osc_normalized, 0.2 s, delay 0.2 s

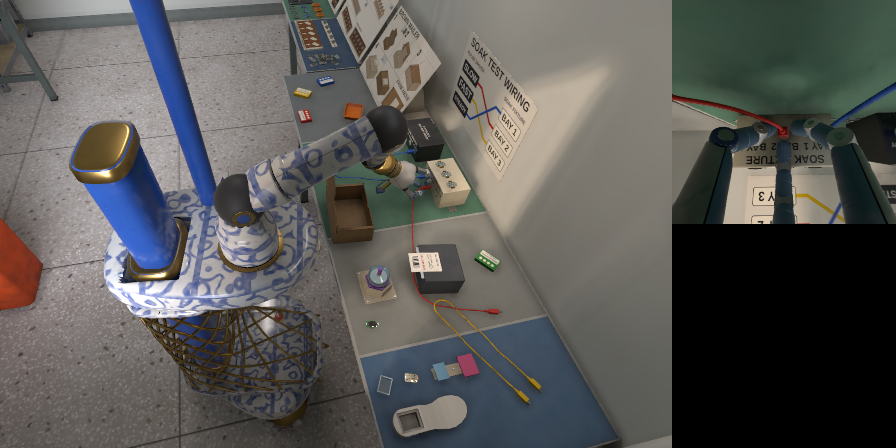R 575 311 839, 73 14 -66, 18 90 39, 20, tips 0 -18 147, 16 9 146, -15 8 146. Base. Camera 208 -567 1808, 6 60 -80, 100 -5 4

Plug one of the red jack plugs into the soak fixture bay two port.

[0.000, 0.000, 0.000, 0.000, 0.000, 0.000, 0.91, 0.000, 0.022, 0.001, -0.014, -0.007, 0.001, 0.015, -0.008, 0.001, 0.000, 0.000, 0.000]
